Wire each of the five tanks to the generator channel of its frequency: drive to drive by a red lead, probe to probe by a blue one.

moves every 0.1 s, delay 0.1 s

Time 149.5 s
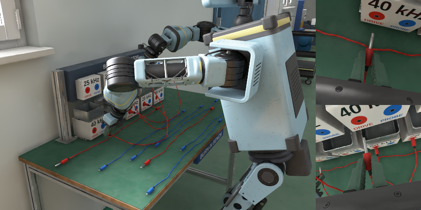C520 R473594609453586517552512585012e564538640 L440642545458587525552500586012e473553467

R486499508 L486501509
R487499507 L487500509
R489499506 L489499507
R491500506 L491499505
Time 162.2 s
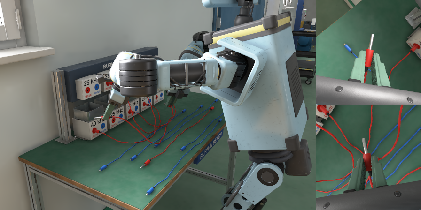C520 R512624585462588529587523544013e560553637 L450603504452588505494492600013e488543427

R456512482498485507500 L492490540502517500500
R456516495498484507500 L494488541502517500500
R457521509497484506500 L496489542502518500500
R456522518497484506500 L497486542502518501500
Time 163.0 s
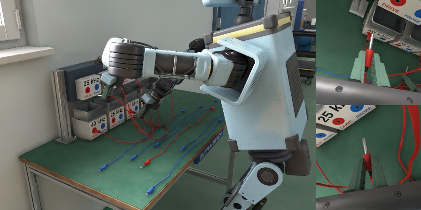C520 R475638582441581501555540573013e556562631 L444593538461587531543487590013e479537447

R473508487500495502500 L488499515501505500500
R479505484 L488501510501503500500e497498511
R486503487500499501500 L490502506
R492503491 L494501503500501500500
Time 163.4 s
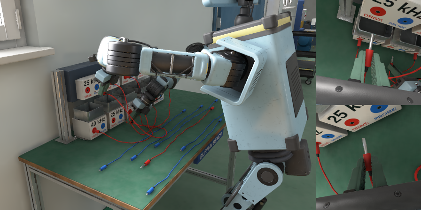C520 R463643578439579496548542577013e551566623 L439592546464586536551486585013e477537452

R495500497 L497499502
hold
R500500500
hold
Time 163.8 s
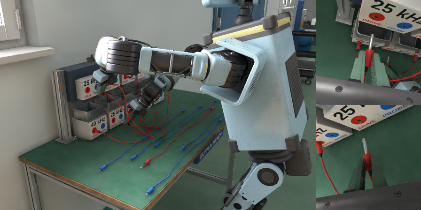C520 R461643575438578495548542577013e550567620 L437593547464586536552486584013e477537454

hold
R496500503 L497500502
R491500505 L494500505
R487500507e496497493 L490500508
R485500508 L488500508
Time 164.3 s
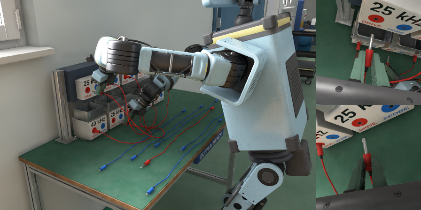C520 R459643576438579495548542577013e550567619 L436593548464586536552486584013e477537455

R487499508 L489500507
R490500506 L490500506
R491500505 L491500506
R491500505 L492500506
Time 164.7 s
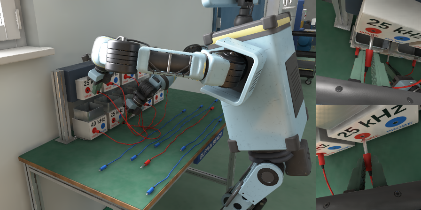C520 R453643580438579495548542577013e548567616 L431593551464586536552486584013e475537460

R491499506 L491500505500500501500
R490500506 L490500506
R490500506 L491500506
R489499507500500501500 L491500507
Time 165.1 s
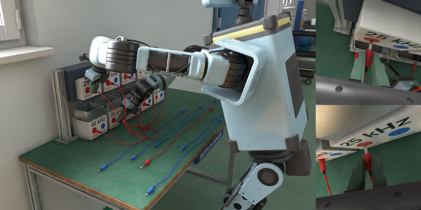C520 R450643581439579495548542577013e547568613 L427593553464586536552487585012e475538463

R488499508 L490500507
R486500509 L489500508
R483500511 L487501509
R481500512 L486501510
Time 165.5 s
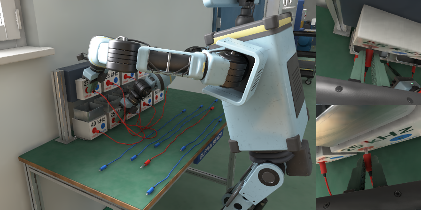C520 R448643583440580494548542577013e546569611 L425592554464587535551487585012e474539467

R484500510 L488501508
R485500509 L486500509
hold
R485500509
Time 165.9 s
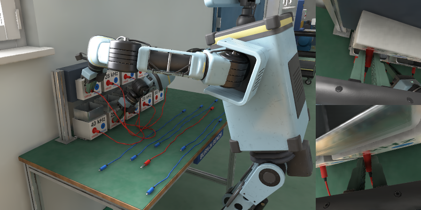C520 R447643584440580494548542577013e546571609 L424593555465587534551487585012e474539468

hold
hold
hold
R489500507 L491500507
R493500504 L495500504
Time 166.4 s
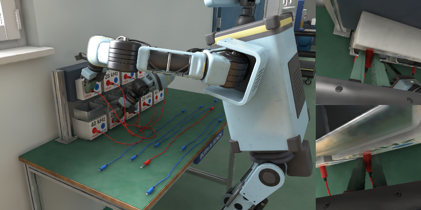C520 R447643584440580494548541577013e546570610 L424593555466588534551487585012e474539468

R497500501 L499500502
R501500500 L502500500
R502500499 L502500500
hold
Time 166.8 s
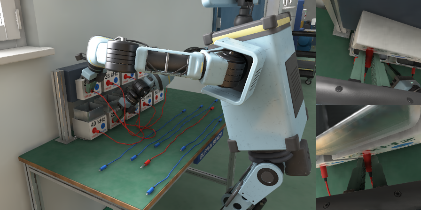C520 R447643584439579494548542577013e546569612 L424593555464586535551487585012e474538466

hold
R501500499501500500513 L502500500500501500514
hold
hold
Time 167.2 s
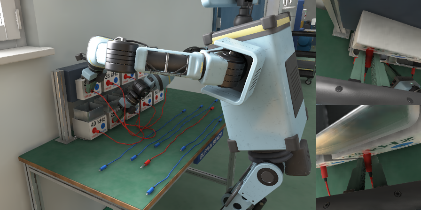C520 R447643583438579495547542577019e546569612 L424593555464586536552486585012e474539466

R501499501500500500500
hold
L500499499
R502498499 L501497498
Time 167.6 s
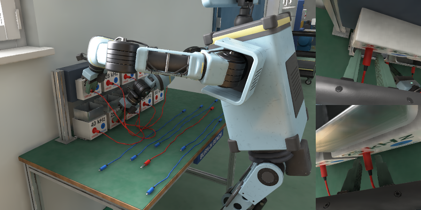C520 R447643583438579495547542577026e547568612 L425593555464586536552486584026e474539465

R506494499 L504493496
R511491499 L508490494
R517486497 L512485490e504488487
R522483495 L515482487e505488483
